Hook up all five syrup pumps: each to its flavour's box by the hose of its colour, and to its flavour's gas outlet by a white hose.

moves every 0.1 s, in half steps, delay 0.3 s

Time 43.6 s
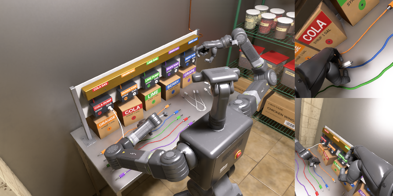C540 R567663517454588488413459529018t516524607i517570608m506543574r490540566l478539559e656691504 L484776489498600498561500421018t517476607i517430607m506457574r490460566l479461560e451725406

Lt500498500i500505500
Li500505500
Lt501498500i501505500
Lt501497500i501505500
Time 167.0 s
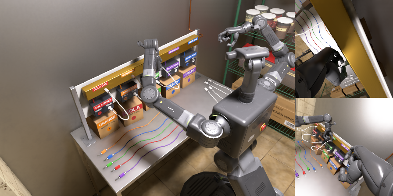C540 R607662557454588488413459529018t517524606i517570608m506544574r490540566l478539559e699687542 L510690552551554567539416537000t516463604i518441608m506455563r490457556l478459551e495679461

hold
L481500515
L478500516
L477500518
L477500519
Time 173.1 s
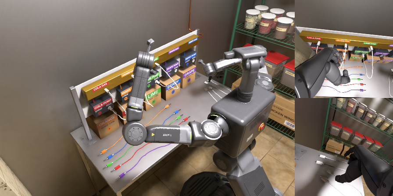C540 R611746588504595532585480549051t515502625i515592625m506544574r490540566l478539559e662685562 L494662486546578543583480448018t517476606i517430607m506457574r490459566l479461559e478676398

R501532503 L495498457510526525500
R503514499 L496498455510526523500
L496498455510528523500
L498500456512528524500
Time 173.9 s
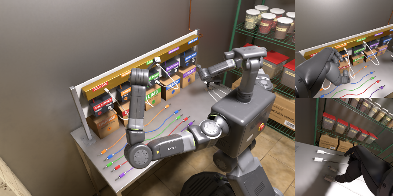C540 R611760590508595530591481537051t515502625i515592625m506544574r490540566l478539559e656692563 L490661468533586540557516419018t517476606i517430607m506457574r490459566l479461559e483684378

L500504469510528523500
L500502473509524522500
L502502483509520518500
L502500492507514513500
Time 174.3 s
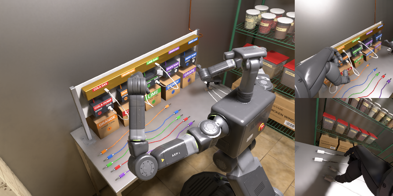C540 R611760590508595530591481537051t515502625i515592625m506544574r490540566l478539559e656692563 L490662460525588541539530413018t517476606i517430607m506457574r490459566l479461559e487688368

L502500496503508508500
hold
L500498500500502500500
hold
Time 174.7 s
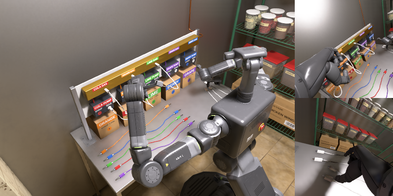C540 R611760590508595530591481537051t515502625i515592625m506544574r490540566l478539559e656692563 L490663456520588543519540410018t517476606i517430607m506457574r490459566l479461559e491689362

hold
L502500501
hold
R501500503
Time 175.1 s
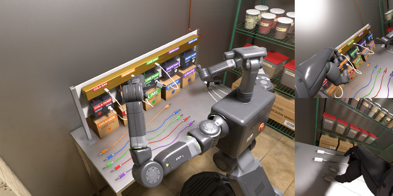C540 R611760590508595530591481537051t515502625i515592625m506544574r490540566l478539559e656692563 L489663455519588544516541410018t517476606i517430607m506457574r490459566l479461559e491689362

R503500504
hold
hold
R502500501 L502498501
hold
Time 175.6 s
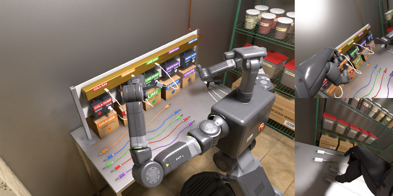C540 R611760591508595530591481537051t515502625i515592625m506544574r490540566l478539559e656692563 L490663455519588544516541410018t517476606i517430607m506457574r490459566l479461559e491689362

R504502502
R512510508501502498500
R521522515501504498500
R523536516500504500500
R519542512500504500500e496512500
R510540507500504500500
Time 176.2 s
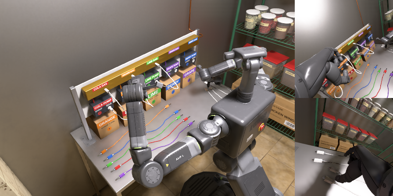C540 R613762592509595530591480536051t515502625i515592625m506544574r490540566l478539559e657693563 L490663455519588544516541410018t517476606i517430607m506457574r490459566l479461559e491689362

R503530504
R504518502
R508506502
R517500506
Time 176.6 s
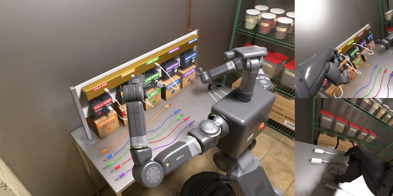C540 R616769594509595530592480534051t515502625i515592625m506544574r490540566l478539559e657695563 L490663455519588544516541410018t517476606i517430607m506457574r490459566l479461559e491688361

R526500511
R531500514
R532500512
R522500509
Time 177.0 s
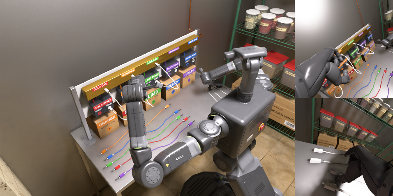C540 R618771595509595530592481534051t515501624i515592625m506544574r490540566l478539559e658696563 L489663455519588544516541410018t517476606i517430607m506457574r490459566l479461559e491688361

R511500505
hold
hold
hold
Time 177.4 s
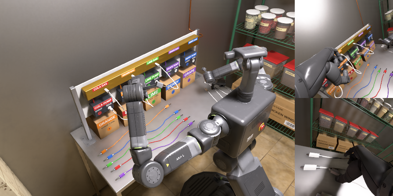C540 R623771597509595530592481534052t515501624i515592625m506544574r490540566l478539559e663696562 L490663455519588544516541410018t517476606i517430607m506457574r490459566l479461559e491688361

R498502499t500503499i500494494
R492504498t500505496
R489506499t500506494i500495492
R489508499t500505493i500496492
R489508499t500504493i500496492
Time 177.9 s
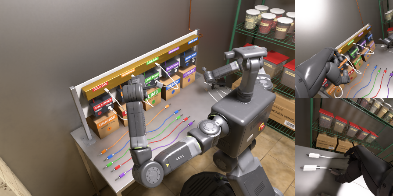C540 R623771597509595530592481534050t515502624i515589624m506544574r490540566l478539559e663696562 L490663455519588544516541410018t517476606i517430607m506457574r490459566l479461559e491688361

R491508500t500505491i501496493
R491510500497500505500t500505492i501496495
R491512500495500509500t501505493i501496497
R492512498495500513500t501504496i501496499
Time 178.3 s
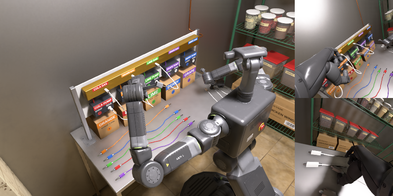C540 R621773597509595530592480534038t515509616i515581613m506544574r490540566l478539559e660697562 L490663455519588544516541410018t517476606i517430607m506457574r490459566l479461559e491688361

R492512498495500513500t501505498i501496500
R494510499495500513500t500505499i500495500
R496510500495500513500t500505500i500495500e505496498
R496510500495502513500i500495500
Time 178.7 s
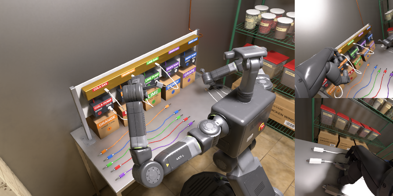C540 R619776596504596527593486534029t516516607i516576608m506544574r490540566l478539559e660698562 L490663455519588544516541410018t517476606i517430607m506457574r490459566l479461559e491688361

R494506499496502512500t501502500i501495500
R495506497496500507500t501502500i501495500
R496504498t501502501i501495500
Rt500503500i500495500
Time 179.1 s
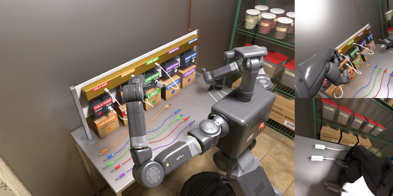C540 R617778596495597524594496534020t516522606i517570608m506544574r490540566l478539559e662697562 L490663455519588544516541410018t517476606i517430607m506457574r490459566l479461559e492688361

R497502501t500503500i500495500
Rt500504500i500495500
Rt500504500i500495500
Rt500504500i500495500
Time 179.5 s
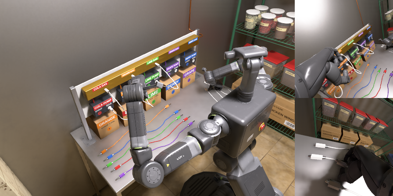C540 R616778596492597523594500534014t517525606i518564608m506544574r490540566l478539559e663698562 L490663455519588544516541410018t517476606i517430607m506457574r490459566l479461559e492688361

Rt500504500i500495500
Rt500499500
Rt501503499i501496498
Rt501510496i502491495m500500498r500500498l501500498
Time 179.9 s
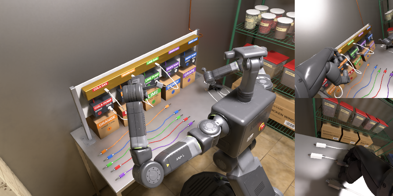C540 R616778596492597523594500534007t517529606i518559608m506544574r490540566l478539559e663698562 L490663455519588544516541410018t517476606i517430607m506457574r490459566l479461559e492688361

Rt502516493i503486491m500500497r500500497
Rt501516493i503485491m500500497l501500497
R502502501t501515493i503484490m500500497r500500497
Rm500500497r500500497l500500498
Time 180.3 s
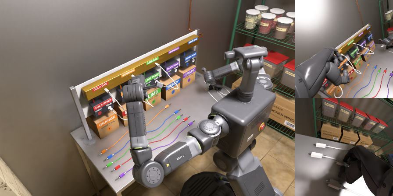C540 R616778596492597523594500534005t518531606i519558608m506544573r490540566l479539559e663698562 L490663455519588544516541410018t517476606i517430607m506457574r490459566l479461559e492688361

R502492501m500500497l500500498
R502474501m500500497r500500497l500500498
R500458500t501512494i503485491m500500497l500501498
R501452498t501507497i502489494m500500497r499501497l500501498
